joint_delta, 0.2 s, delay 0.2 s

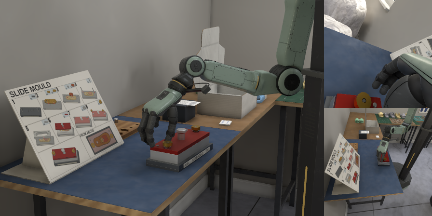R joints -77 2 104 13 -67 -19, 134 516 87, 0 7 -100, -10 99 7, 44, tips 19 25 148, 31 88 150, 8 87 149, -13 48 79. Torso joints 760. Base. Camera -1152 1148 545, 87 -43 -24, -45 -89 0

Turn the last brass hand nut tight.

R523518485600430330499t500500500r500500500
